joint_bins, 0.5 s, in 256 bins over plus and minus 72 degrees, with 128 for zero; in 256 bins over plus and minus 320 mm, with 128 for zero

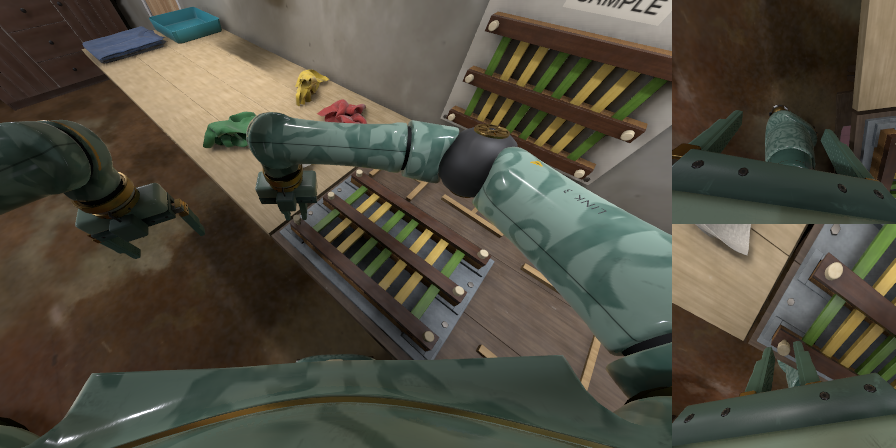R joints 86 -3 -89 79 110 -109 117, 458 81 90, 4 0 -100, -1 -100 0, 27. L joints 67 74 -62 129 118 -114 113, 376 323 128, 0 0 -100, 39 -92 0, 110. Torso joints 296. Base. Camera 153 -2 517, 54 -2 -84, -3 -100 0

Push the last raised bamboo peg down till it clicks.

128 128 129 125 132 127 126 17 128 128 128 128 128 128 128 255 128 128 128 128
